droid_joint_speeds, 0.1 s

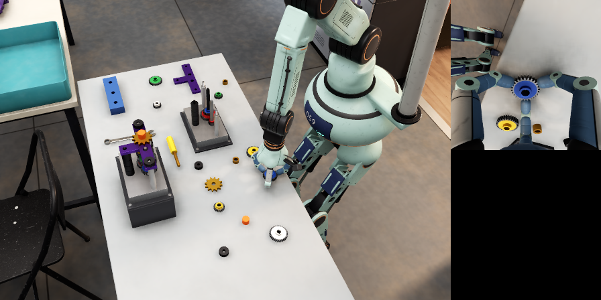R joints -18 32 130 -13 10 42, 324 116 -1, 0 0 -100, 98 -19 0, 42, tips 0 -29 132, 25 14 132, -25 14 132. Torso joints 275. Base. Camera 899 843 1147, -33 -58 -75, -87 49 1

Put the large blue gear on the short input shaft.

[0.00, 0.00, 0.00, 0.00, 0.00, 0.00, 0.84, 0.000, 0.011, -0.001, -0.009, -0.002, -0.001, 0.014, -0.004, -0.001, 0.000, 0.000, 0.000, 0.00]
